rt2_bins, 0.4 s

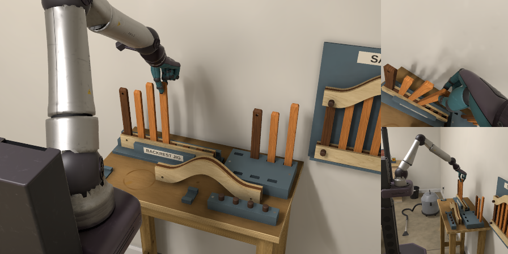R 654 62 1074, 0 0 -100, 100 -7 0, 0, tips 15 36 124, 16 58 125, 7 45 63, -10 43 55, -22 42 51. Base. Camera -539 -475 1761, 79 29 -54, 34 -94 -2

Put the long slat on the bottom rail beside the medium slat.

0 129 127 143 128 128 128 239 127 112 132 125 143 133 128 128 128 128 128 128 128 128 128 128 128 128
